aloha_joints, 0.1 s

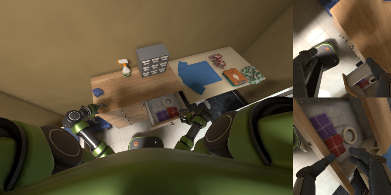R joints 45 -21 115 11 -108 -41, 333 -327 181, 61 22 -76, 80 -21 57, 30, tips 0 -24 145, 12 23 147, -12 23 147. L joints 41 -21 134 46 -91 120, 352 320 299, 15 -9 -98, 85 -49 18, 110, tips 0 64 146, 12 -63 147, -12 -63 146. Torso joints 728. Base. Camera 94 -5 1015, 46 -4 -89, -8 -100 0
[0.715, -0.358, 2.333, 0.811, -1.590, 2.090, 0.87, 0.000, 0.064, 0.146, 0.012, -0.063, 0.147, -0.012, -0.063, 0.146, 0.779, -0.370, 2.006, 0.198, -1.887, -0.713, 0.23, 0.000, -0.024, 0.145, 0.012, 0.023, 0.147, -0.012, 0.023, 0.147, 0.728, 0.000, 0.000, 0.000]

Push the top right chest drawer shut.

[0.714, -0.358, 2.333, 0.811, -1.590, 2.090, 0.87, 0.000, 0.064, 0.146, 0.012, -0.063, 0.147, -0.012, -0.063, 0.147, 0.926, -0.347, 1.960, 0.177, -1.881, -1.054, 0.24, 0.000, -0.025, 0.146, 0.012, 0.023, 0.147, -0.012, 0.023, 0.147, 0.728, 0.000, 0.000, 0.000]
